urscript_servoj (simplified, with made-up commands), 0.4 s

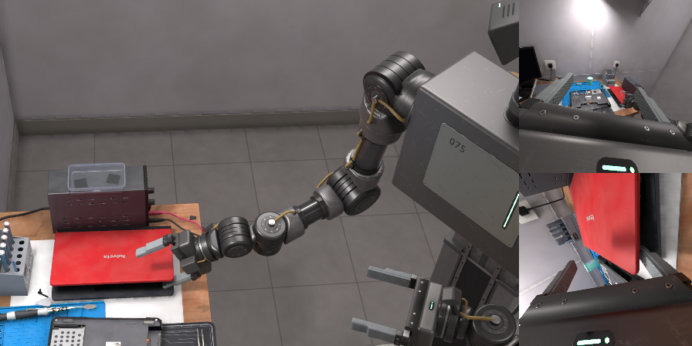R joints -8 7 12 95 21 -32 -73, 480 -516 832, 69 -53 -50, -33 38 -86, 110. L joints 45 36 -44 142 -35 -33 -104, 443 13 1254, 47 -88 -7, -88 -47 -6, 110. Torso joints 862. Camera 1220 431 2430, -51 -46 -72, -72 69 8
right: servoj([-0.1461, 0.1297, 0.2090, 1.6542, 0.3666, -0.5515, -1.2825])
right: rq_move(0)
left: servoj([0.7782, 0.6235, -0.7667, 2.4763, -0.6045, -0.5765, -1.8123])
left: rq_move(0)
set_torso([0.862])

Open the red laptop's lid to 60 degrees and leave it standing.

right: servoj([-0.1143, 0.1523, 0.1627, 1.5449, 0.4033, -0.3970, -1.3535])
left: servoj([0.7773, 0.6236, -0.7668, 2.4783, -0.6044, -0.5780, -1.8125])
